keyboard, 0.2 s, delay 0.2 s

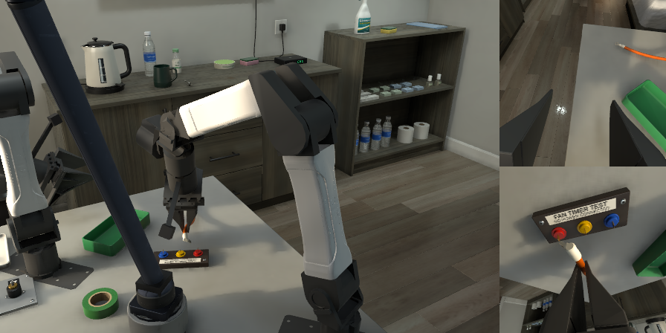R -137 518 818, -3 92 40, -100 -2 -3, 7. L -401 477 1020, 72 54 43, 45 10 -89, 75. Camera 584, 0 42 91, 100 1 0

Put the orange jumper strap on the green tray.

R> a6 r46 w4 q3 j3 x7
